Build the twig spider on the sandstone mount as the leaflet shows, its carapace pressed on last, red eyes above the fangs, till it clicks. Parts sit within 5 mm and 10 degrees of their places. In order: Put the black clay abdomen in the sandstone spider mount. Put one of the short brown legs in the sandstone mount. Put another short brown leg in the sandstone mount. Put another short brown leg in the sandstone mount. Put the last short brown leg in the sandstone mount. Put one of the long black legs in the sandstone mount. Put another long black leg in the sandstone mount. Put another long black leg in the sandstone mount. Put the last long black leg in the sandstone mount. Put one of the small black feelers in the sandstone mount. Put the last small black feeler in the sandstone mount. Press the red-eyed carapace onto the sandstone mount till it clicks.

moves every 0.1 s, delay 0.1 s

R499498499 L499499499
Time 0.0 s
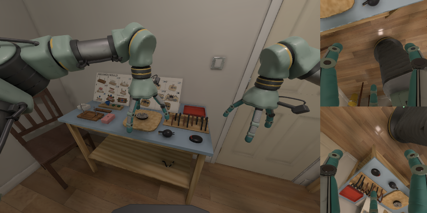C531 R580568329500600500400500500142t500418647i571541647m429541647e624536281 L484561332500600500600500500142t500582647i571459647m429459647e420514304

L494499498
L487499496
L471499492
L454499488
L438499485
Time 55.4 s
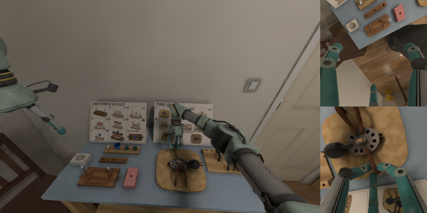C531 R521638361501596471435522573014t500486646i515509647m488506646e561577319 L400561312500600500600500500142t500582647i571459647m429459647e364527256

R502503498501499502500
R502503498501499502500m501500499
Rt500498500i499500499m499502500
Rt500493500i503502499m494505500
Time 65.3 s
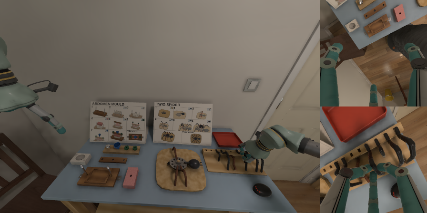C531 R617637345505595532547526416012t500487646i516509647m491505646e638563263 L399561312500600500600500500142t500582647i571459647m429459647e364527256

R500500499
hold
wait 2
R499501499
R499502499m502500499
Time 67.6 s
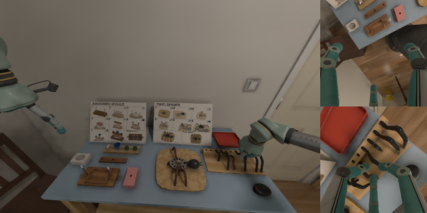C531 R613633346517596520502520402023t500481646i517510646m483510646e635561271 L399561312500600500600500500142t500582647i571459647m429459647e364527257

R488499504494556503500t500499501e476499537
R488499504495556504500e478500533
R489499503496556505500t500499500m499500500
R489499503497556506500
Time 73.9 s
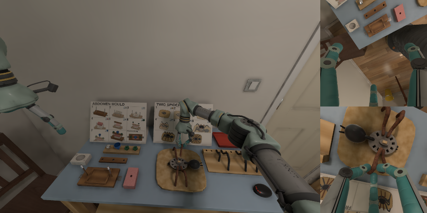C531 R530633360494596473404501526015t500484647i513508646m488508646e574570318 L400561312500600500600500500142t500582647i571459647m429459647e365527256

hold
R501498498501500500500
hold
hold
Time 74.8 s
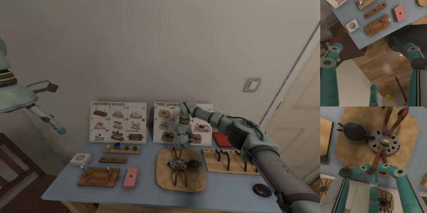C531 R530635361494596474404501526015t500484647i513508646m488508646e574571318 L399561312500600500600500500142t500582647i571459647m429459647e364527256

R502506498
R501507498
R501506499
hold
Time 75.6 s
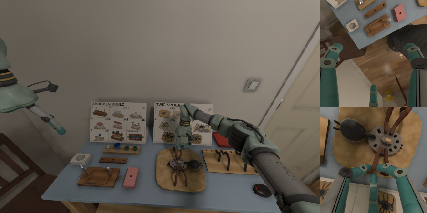C531 R530638361493596475404500528015t500484647i513508646m487508646e575574317 L399561312500600500600500500142t500582647i571459647m429459647e364527256

hold
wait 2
R502498498
hold
hold
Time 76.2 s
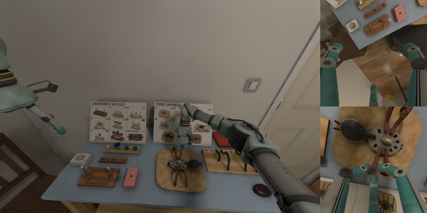C531 R530638360493596475404500528015t500484647i513508646m487508646e575574317 L399561312500600500600500500142t500582647i571459647m429459647e364527256

R501499499
hold
hold
R501500498501500499500
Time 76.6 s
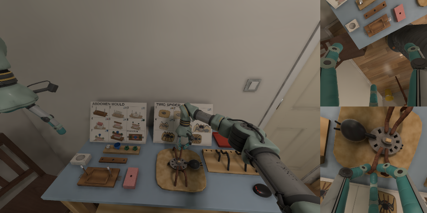C531 R530638361492596475404500528015t500484647i513508646m487508646e575574317 L399561312500600500600500500142t500582647i571459647m429459647e364527256

R501501498
R501502498502500499500
R500502498502500499500
hold
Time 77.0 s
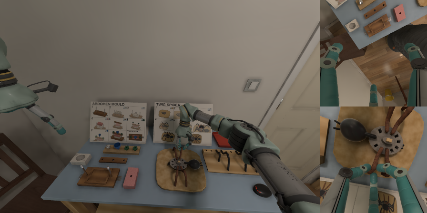C531 R530639360494597476404501528014t500484647i513508646m488507646e575574317 L399561312500600500600500500142t500582647i571459647m429459647e364527256

R501501498
hold
hold
hold
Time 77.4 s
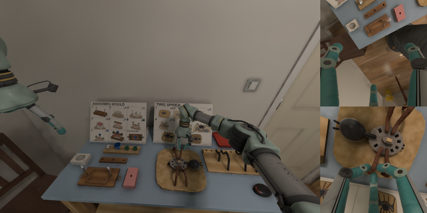C531 R530639361494597477404501528014t500484647i513508646m488507646e576574317 L399561312500600500600500500142t500582647i571459647m429459647e364527256

R501501498502500500500
R501502498503500500500t500503499i499498500m499499500
Rt500501500i500499500m500499500
Rt500499500i501500500m499500500
Rt500498500i502501500m498501500
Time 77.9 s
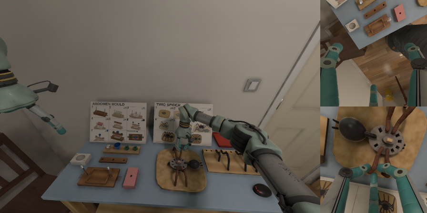C531 R530640360494598479404500528014t500484647i513508646m488507646e577575317 L399561312500600500600500500142t500582647i571459647m429459647e364527256

Rt500497499i504502500m496502500
Rt500496499i505502500m495502500
Rt500492499i506503500m492504500
Rt500494500i505503500m493503501
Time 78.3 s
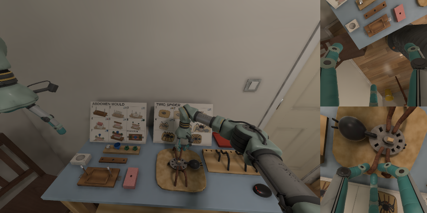C531 R530640360494598479404500528021t500481647i516510646m485509646e577575317 L399561312500600500600500500142t500582647i571459647m429459647e364527256

hold
hold
hold
R500497499
R500494499500499500500
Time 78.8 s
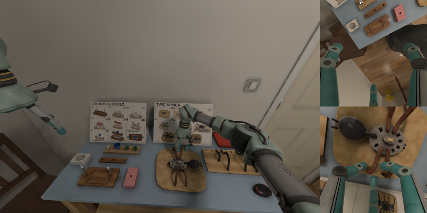C531 R530640360494598479404500528033t500475647i521513646m479512646e577575317 L399561312500600500600500500142t500582647i571459647m429459647e364527256

R503484498500495499500
R510475496500490499500t500505500i497498500m503498500
R521473494500479497500m504498500
R532479491500467496500t500505500i496498500m504498500
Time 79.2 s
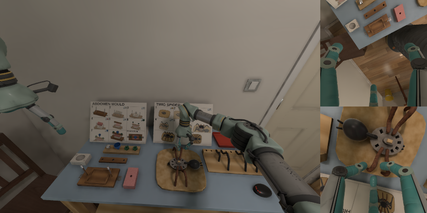C531 R531636360496598479403501523032t500476647i521512646m479512647e578572317 L399561312500600500600500500142t500582647i571459647m429459647e364527256

R541487489501456495500t500503499i497498499m503499499
R547494487502450495500t500503499i497498499m503499499
R551497487503447495500t500501500i499499500m501500500
R552499486503446495500t500499501i500500501
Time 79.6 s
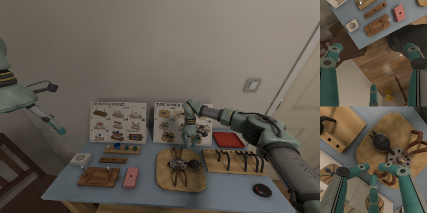C531 R544631357511598482403506477023t500481646i517510646m483510646e585563315 L399561312500600500600500500142t500582647i571459647m429459647e364527256

R552499486504446495500
R552499485505446496500
R552499485505446497500
R553499485506445498500
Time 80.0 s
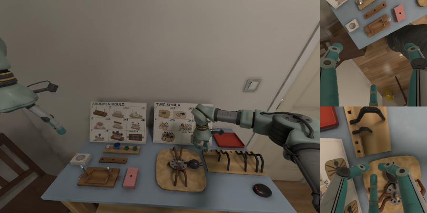C531 R562631354523597499438514423023t500480647i517510647m483510646e600557308 L399561312500600500600500500142t500582647i571459647m429459647e364527256

R553499486506445499500
R553499486506446501500
R550499487505449501500
R546499488505454502500
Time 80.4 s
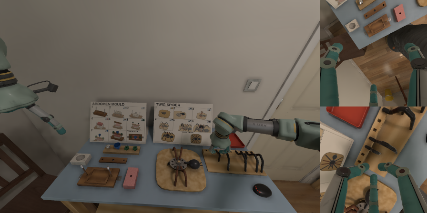C531 R581631350517596521499521402023t500480647i517510647m483510646e621555291 L399561312500600500600500500142t500582647i571459647m429459647e364527256

R535498491504464502500
R524498494503476502500
R512498497502487501500
hold
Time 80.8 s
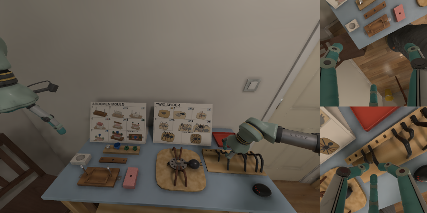C531 R593631347503595530543526414023t500480647i517510647m483510646e633557275 L399561312500600500600500500142t500582647i571459647m429459647e364527257

hold
hold
hold
hold
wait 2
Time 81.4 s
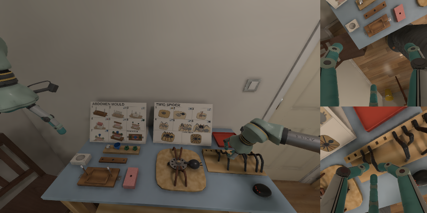C531 R595631347501595531547527416023t500480647i517510647m483510646e634558273 L399561312500600500600500500142t500582647i571459647m429459647e364527256

R499499499
hold
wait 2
R500504499
R499509498
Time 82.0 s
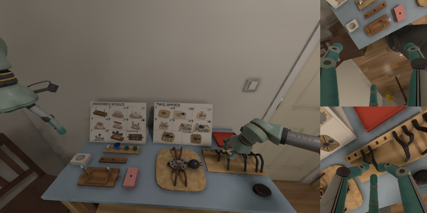C531 R595631347501595531547527416023t500480647i517510647m483510646e634558273 L399561312500600500600500500142t500582647i571459647m429459647e364527256

R500515498
R500518499500500499500
R501517499
R500512499
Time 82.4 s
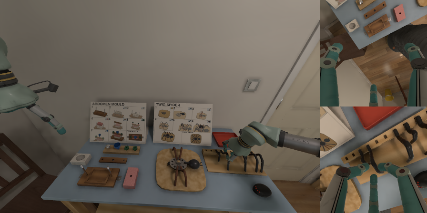C531 R594635347501595531547527416023t500480647i517510647m483510646e633560273 L399561312500600500600500500142t500582647i571459647m429459647e364527256

R500506498500500500500
hold
R500500499
Rt500505499i496498500m503498500
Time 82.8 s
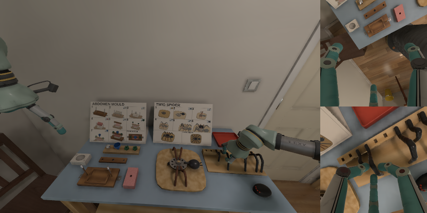C531 R594639347502595531547526416023t500480647i517510647m483510646e633561274 L399561312500600500600500500142t500582647i571459647m429459647e364527256

Rt500506499i496497500
Rt500506500i495497500m504497500
Rt500502500i499500499m504497500
Rt500499500i500500499m504498500
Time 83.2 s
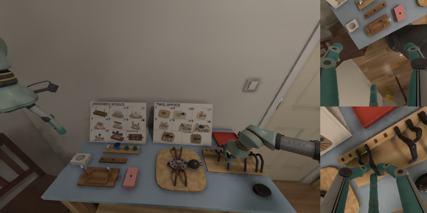C531 R595639347502595531547526416016t500485647i515509647m486508647e633561274 L399561312500600500600500500142t500582647i571459647m429459647e364527256

Rm505498500
Rm505498500
Rm505497500
Rm506497499
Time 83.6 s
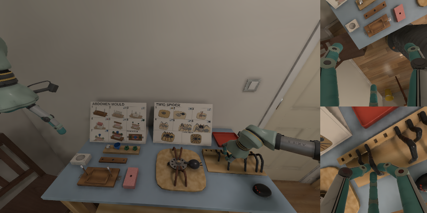C531 R595639347502595531547526416015t500484647i516509647m489506647e633561274 L399561312500600500600500500142t500582647i571459647m429459647e364527256

Rt500503499i496498498m504498497
hold
Rt500502499
R500498499
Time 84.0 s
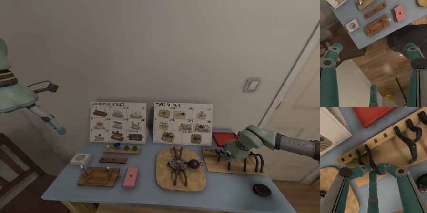C531 R595639347502595531547526416011t500486646i516509647m492503646e633561274 L399561312500600500600500500142t500582647i571459647m429459647e364527256

R500496499
R500492499
R500487499
R500481498
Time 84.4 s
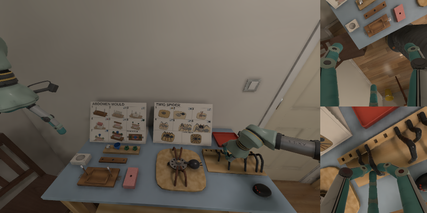C531 R595638347502595531547526416011t500486646i516509646m491503646e633561274 L399561312500600500600500500142t500582647i571459647m429459647e364527256

R500470499
R500462499
R500461499
R500469499
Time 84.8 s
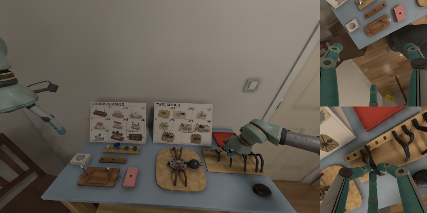C531 R595629347502595531547527416011t500486646i516509646m492503646e634557272 L399561312500600500600500500142t500582647i571459647m429459647e364527256

R500481499
hold
R500497499
hold
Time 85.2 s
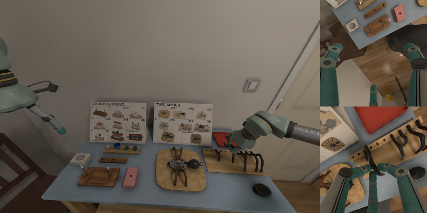C531 R595622347502595531547526416011t500486646i516509646m492503646e634555272 L399561312500600500600500500142t500582647i571459647m429459647e364527256

hold
R492489497500502500500e496493506
R483481495500505500500e494488509
R465481492500509500500e488486519
R450490488500513499500
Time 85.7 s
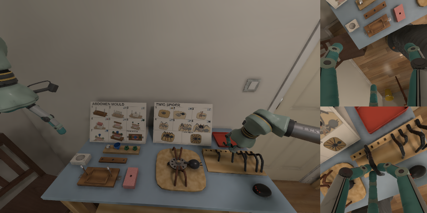C531 R592619346502595531545527415011t500486646i516509646m492503646e633553273 L399561312500600500600500500142t500582647i571459647m429459647e364527256

R435497485500517499500
R427499484500519499500
R423499483500520499500
R423499482500520499500
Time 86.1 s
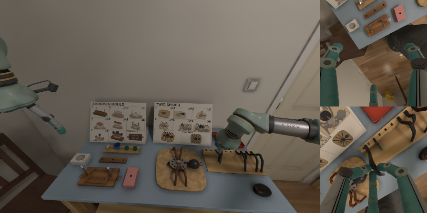C531 R572617342509595530529526408011t500486646i516509646m492503646e625549285 L399561312500600500600500500142t500582647i571459647m429459647e364527256

R424500481500520500500
R424500482500520500500
R424500482500521500500e421499548
R424499483500521499500
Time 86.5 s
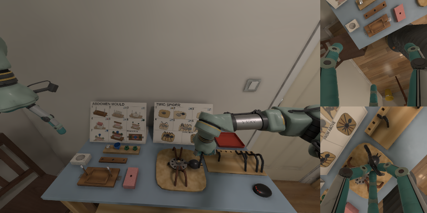C531 R546617335517595527506526404011t500486646i516509646m492503646e603547305 L399561312500600500600500500142t500582647i571459647m429459647e364527256

R424499483500520499500
R426501483500519500500
R436506484500517500500
R449513487500514500500
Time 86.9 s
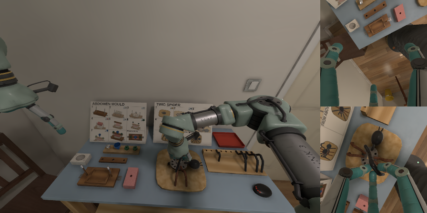C531 R519617329524595522483526405011t500486646i516509646m492503646e574547318 L399561312500600500600500500142t500582647i571459647m429459647e365527256

R467526491500509500500
R482535495500505500500
R494534497
R499526499
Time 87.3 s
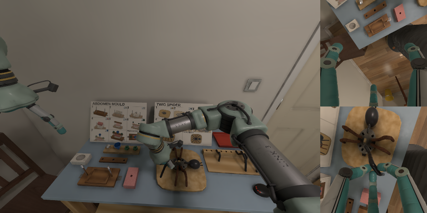C531 R505625326528594518470526408011t500486646i516509646m492503646e558555321 L400561312500600500600500500142t500582647i571459647m429459647e365527256

R501514499501500501500
hold
hold
hold
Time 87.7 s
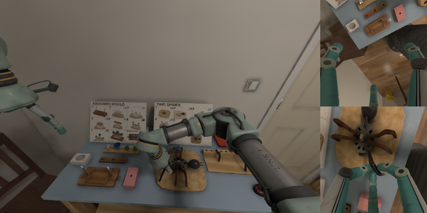C531 R504632326527594518469526409011t500486646i516509646m492503646e556560321 L400561312500600500600500500142t500582647i571459647m429459647e365527256

hold
hold
hold
R502499499
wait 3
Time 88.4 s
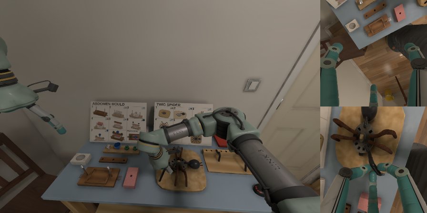C531 R504632326527595518469526409011t500486646i516509646m492503646e557560321 L400561312500600500600500500142t500582647i571459647m429459647e365527256

R501500499499500499500
R502501499
R501502499499500499500
R501502499
R501504499
